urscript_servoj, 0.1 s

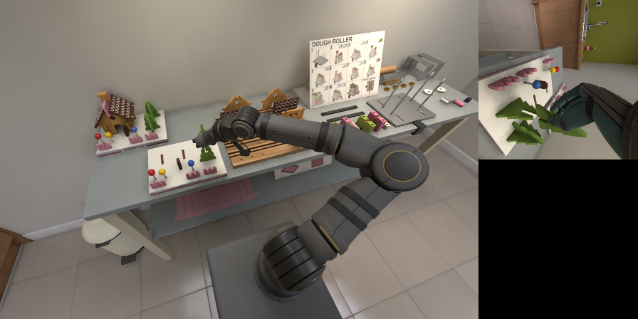R joints 81 60 107 127 -58 32 -56, 466 108 1006, 68 -2 -74, -2 100 -4, 3, tips 13 31 104, 18 47 105, 3 47 106. Torso joints 507. Base. Head -18 52. Camera 11 135 1472, 59 -19 -79, -31 -95 0
servoj([1.4134, 1.0450, 1.8748, 2.2249, -1.0183, 0.5548, -0.9714])
rq_move(245)
set_thumb([0.013, 0.031, 0.104])
set_index([0.018, 0.047, 0.105])
set_middle([0.003, 0.047, 0.106])
set_torso([0.507])
set_base([0.000, 0.000, 0.0000])
set_head([-0.3136, 0.9068])

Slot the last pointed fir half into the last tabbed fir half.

servoj([1.4116, 1.0437, 1.8692, 2.2294, -1.0260, 0.5524, -0.9806])
rq_move(254)
set_thumb([0.015, 0.045, 0.100])
set_index([0.017, 0.039, 0.101])
set_middle([0.004, 0.041, 0.103])
set_base([0.000, 0.000, -0.0004])
